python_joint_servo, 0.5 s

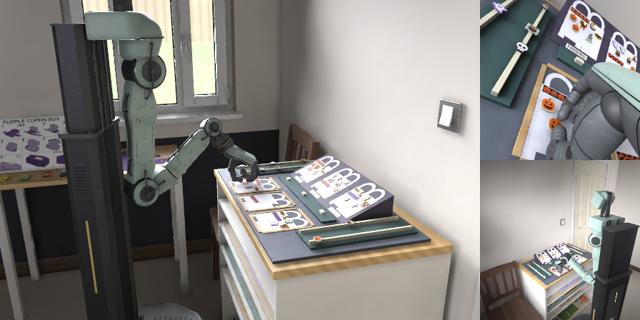R joints -40 -12 139 -20 -95 27, 391 191 16, 0 0 -100, 100 10 0, 1, tips 22 40 129, 24 69 131, 8 52 89, -13 49 80. Torso joints 601. Base. Camera 495 -1429 619, -7 95 -30, 100 7 -2
arm.servo_j([-0.699, -0.207, 2.427, -0.352, -1.657, 0.469])
arm.gripper.move(0.001)
arm.move_thumb(0.022, 0.040, 0.129)
arm.move_index(0.024, 0.069, 0.131)
arm.move_middle(0.008, 0.052, 0.089)
arm.move_ring(-0.013, 0.049, 0.080)
torso.move(0.601)
base.move(0.000, 0.000, 0.000)

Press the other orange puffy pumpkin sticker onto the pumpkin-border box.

arm.servo_j([-0.699, -0.219, 2.404, -0.351, -1.625, 0.481])
arm.gripper.move(0.000)
arm.move_thumb(0.022, 0.048, 0.129)
arm.move_index(0.025, 0.062, 0.131)
arm.move_middle(0.007, 0.052, 0.090)
